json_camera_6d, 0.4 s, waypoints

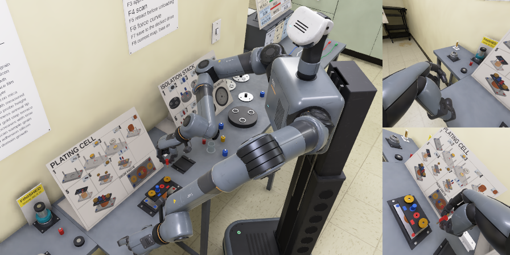R -93 128 1387, 0 74 67, -97 -16 18, 0, tips 17 36 123, 25 59 124, 6 45 64, -14 43 57. L -184 357 1158, -29 19 94, 82 -46 34, 23, tips 17 -19 108, 26 -73 109, 6 -44 75, -13 -41 67. Base. Camera 1167, 0 -75 -67
{"right": {"position": [-0.093, 0.128, 1.387], "rotation": [-0.242, 0.648, -0.722, -0.970, -0.163, 0.179], "gripper": 0.000, "thumb": [0.017, 0.036, 0.123], "index": [0.025, 0.059, 0.124], "middle": [0.006, 0.045, 0.064], "ring": [-0.014, 0.043, 0.057]}, "left": {"position": [-0.184, 0.357, 1.158], "rotation": [-0.495, -0.869, 0.025, 0.821, -0.458, 0.342], "gripper": 0.023, "thumb": [0.017, -0.019, 0.108], "index": [0.026, -0.073, 0.109], "middle": [0.006, -0.044, 0.075], "ring": [-0.013, -0.041, 0.067]}, "base": [0.000, 0.000, 0.000]}

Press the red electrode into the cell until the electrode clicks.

{"right": {"position": [-0.114, 0.186, 1.367], "rotation": [-0.262, 0.638, -0.724, -0.965, -0.179, 0.192], "gripper": 0.000, "thumb": [0.019, 0.047, 0.120], "index": [0.024, 0.048, 0.120], "middle": [0.006, 0.045, 0.063], "ring": [-0.013, 0.043, 0.057]}, "left": {"position": [-0.184, 0.357, 1.158], "rotation": [-0.495, -0.869, 0.025, 0.821, -0.458, 0.342], "gripper": 0.023, "thumb": [0.018, -0.019, 0.108], "index": [0.027, -0.073, 0.109], "middle": [0.006, -0.044, 0.074], "ring": [-0.013, -0.041, 0.067]}, "base": [0.000, 0.000, 0.000]}
